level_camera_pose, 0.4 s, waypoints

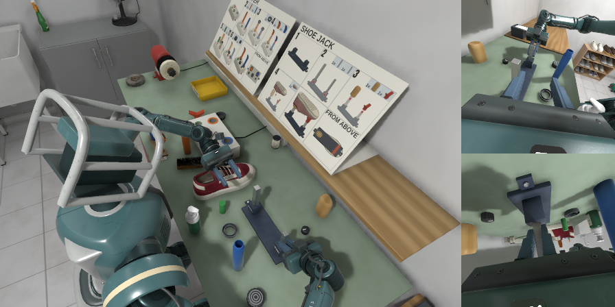R 182 863 414, -36 60 71, -89 0 -45, 15. L 7 769 608, 55 31 -78, -82 -1 -58, 52. Base. Camera 1749, 0 72 69, 100 0 0
R546716353464560571411500455015 L502692402555531422418499442052 B500500500

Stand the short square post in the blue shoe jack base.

R546717353464560571411500455036 L499690405557526422419499441052
